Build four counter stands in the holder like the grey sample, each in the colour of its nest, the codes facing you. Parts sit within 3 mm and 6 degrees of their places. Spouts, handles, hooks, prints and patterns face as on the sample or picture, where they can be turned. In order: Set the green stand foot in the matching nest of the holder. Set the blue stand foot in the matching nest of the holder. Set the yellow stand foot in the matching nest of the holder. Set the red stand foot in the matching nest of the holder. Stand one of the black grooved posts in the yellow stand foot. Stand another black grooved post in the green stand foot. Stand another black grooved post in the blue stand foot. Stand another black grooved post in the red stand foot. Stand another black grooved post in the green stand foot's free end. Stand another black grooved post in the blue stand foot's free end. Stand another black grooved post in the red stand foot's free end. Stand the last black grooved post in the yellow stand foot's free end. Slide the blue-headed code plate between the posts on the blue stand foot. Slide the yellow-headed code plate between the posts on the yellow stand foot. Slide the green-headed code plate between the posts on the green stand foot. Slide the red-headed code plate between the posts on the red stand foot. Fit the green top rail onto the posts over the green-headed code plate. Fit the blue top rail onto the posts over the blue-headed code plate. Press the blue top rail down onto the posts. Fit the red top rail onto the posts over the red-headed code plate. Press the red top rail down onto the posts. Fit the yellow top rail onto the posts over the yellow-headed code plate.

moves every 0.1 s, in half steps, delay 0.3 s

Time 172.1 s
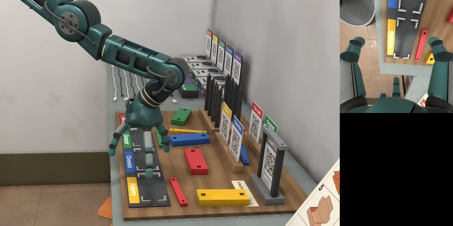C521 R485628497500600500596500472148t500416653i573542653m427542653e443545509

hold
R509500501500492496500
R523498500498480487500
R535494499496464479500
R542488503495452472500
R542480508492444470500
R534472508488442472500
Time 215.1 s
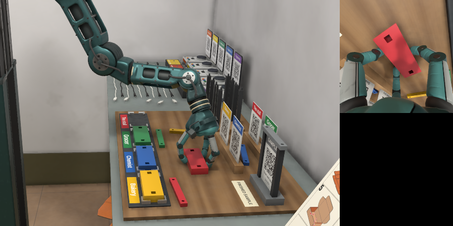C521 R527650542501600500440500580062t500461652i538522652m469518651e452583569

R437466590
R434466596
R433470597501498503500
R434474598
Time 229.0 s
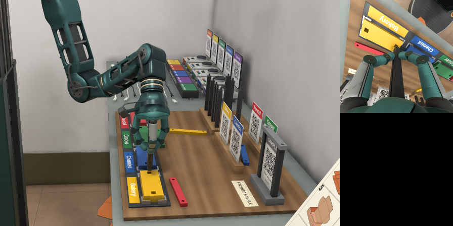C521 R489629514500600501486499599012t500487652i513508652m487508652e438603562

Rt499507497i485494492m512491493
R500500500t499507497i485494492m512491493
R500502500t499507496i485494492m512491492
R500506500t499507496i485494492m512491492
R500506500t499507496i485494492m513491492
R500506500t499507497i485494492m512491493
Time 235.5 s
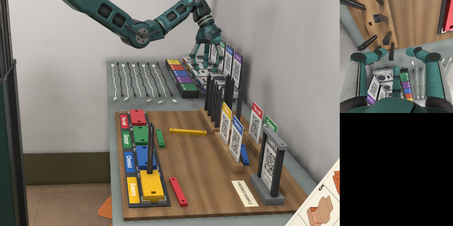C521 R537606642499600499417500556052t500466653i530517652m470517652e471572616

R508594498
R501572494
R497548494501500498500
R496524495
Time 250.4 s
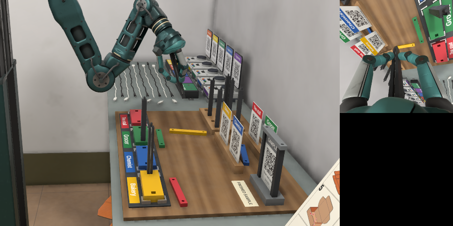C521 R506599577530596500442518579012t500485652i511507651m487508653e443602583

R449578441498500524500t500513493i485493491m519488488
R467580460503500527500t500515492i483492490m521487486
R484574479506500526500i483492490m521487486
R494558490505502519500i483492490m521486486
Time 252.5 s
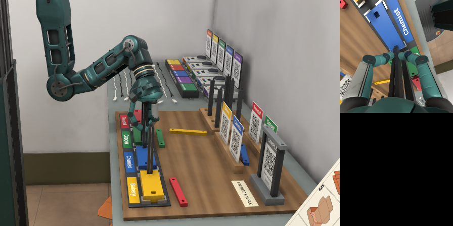C521 R484631553500600500439500579013t500485652i512507652m487508653e418608576

R500506500t499512494i487494492m517488489
Rt499514493i485493491m518487488
Rt499515492i483492490m520485486
Rt499515492i483492490m520485486
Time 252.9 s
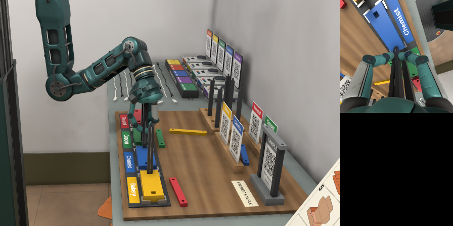C521 R484632553500600500439500579013t500485652i512507652m487508653e417608576

Rt499515492i483492490m520485486
R500506500t499515492i483493490m520485486
R500510500t499515492i483493490m520485486
R500516500t499515492i483493490m520485486
R500520500t499515492i483493490m520485486
R500524500t499515492i483493490m520485486
R500526500501500503500t499515492i483493490m520485486
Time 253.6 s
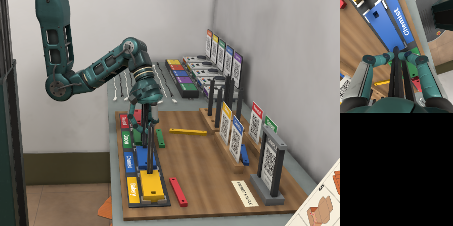C521 R484632553500600500439500579012t500485652i511507651m487508652e417608576

R500528500502500504500t499515492i483493490m520485486
R500528500t499515492i484493490m520485486
R500530500i483490488m521488487
R500532500
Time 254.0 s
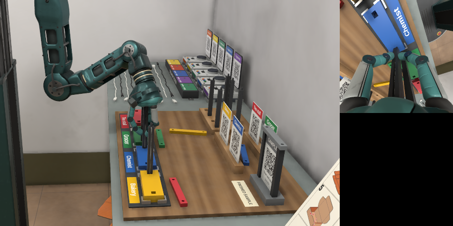C521 R484635553500600500439500579012t500486652i511507651m487508652e416608577

R500532500501500505500
hold
hold
R500522500501500503500t500511495i487492492m516491491
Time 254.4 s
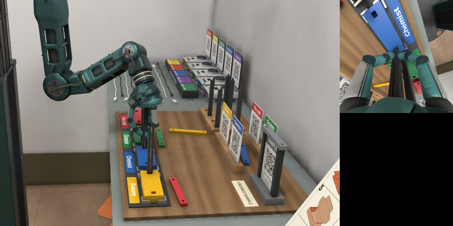C521 R484635553500600500439500579012t500486652i511506651m487508652e416608576

R500512500499500502500t500504499i495497498m506497498
R500506500t500499500i501500500m499500500
R500500500500500500500
R500500500t500498499i501501499m499501499
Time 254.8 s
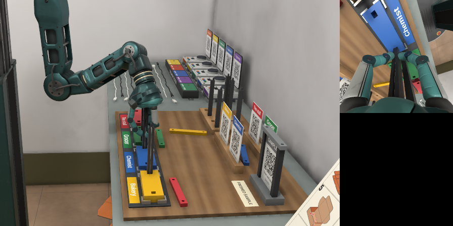C521 R484635553500600501439499579012t500486652i511506651m487508652e416608576

R500500500t500498499i502501499m499501499
Rt500494500i505503500m495503500
R500500500t500491501i509505501m491505500
R500498500m493504500
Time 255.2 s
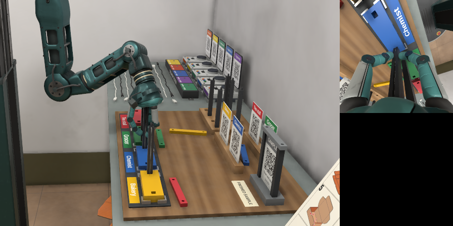C521 R484635553500600500439499579017t500483652i513508652m485509653e416608577

R501494498i506503501
R507480492t500498500
R515464481500498500500
R532452461500496500500
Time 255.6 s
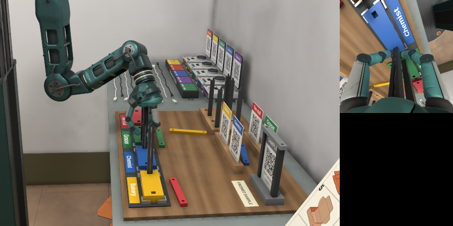C521 R484634553500600500439499579033t500475652i520512652m478513652e416608577

R546446448500494500500
R554446466500490500500
R557450498500488500500
R560450539500482500500
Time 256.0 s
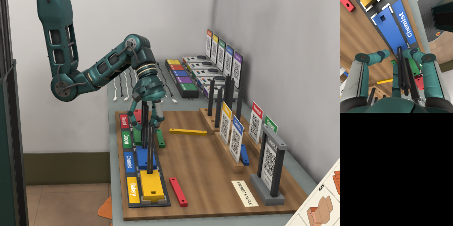C521 R488627549500600500437500578037t500473652i523513652m477514652e424607574

R559452573500474500500
R556456595500468500500
R552462602500464500500
R551462603500462500500
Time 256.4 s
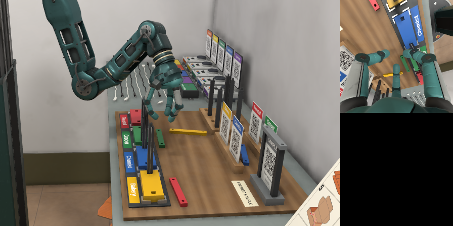C521 R500616547500600501430499571037t500473652i523513652m477514652e441603571

R551464603501462498500
R551466603501462498500
R551472603503462499500
R555480605503462499500
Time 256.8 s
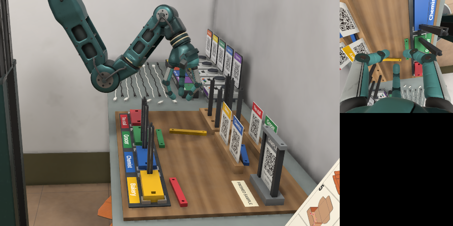C521 R512607569499600500414500551037t500473652i523513652m477514652e453598578

R558488605501462498500
R560496604500462500500
R561506602501462498500
R564514601501466498500
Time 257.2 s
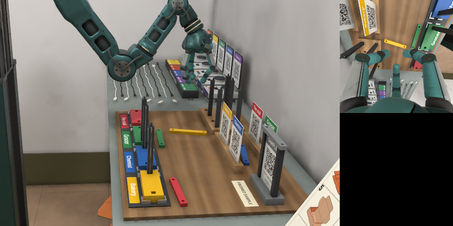C521 R524600592500600500403500524037t500473652i523513652m477514652e463591587

R563520599501472498500
R563522596503478499500
R560524592503484499500
R556522583502490497500
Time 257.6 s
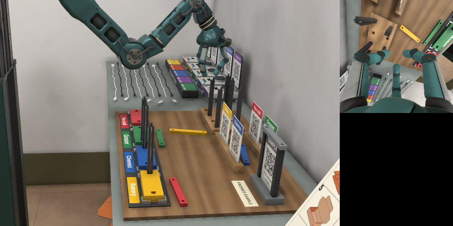C521 R537601615499600499400499496037t500473652i523513652m477514652e470583597

R549518575
R543514562
R537514551501500498500
R530512540
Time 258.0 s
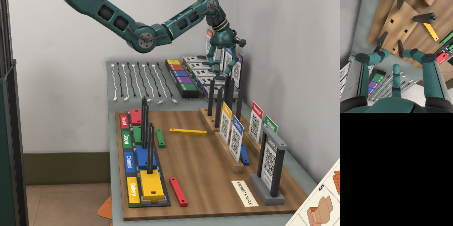C521 R550606635499600499402499483037t500473652i523513652m477514652e477571606

R523508529
R513504514
hold
hold
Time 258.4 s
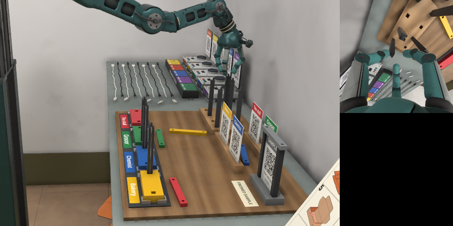C521 R558609647499600499402499482037t500473652i523513652m477514652e483557614

hold
hold
R500502500
R500510500e498512499
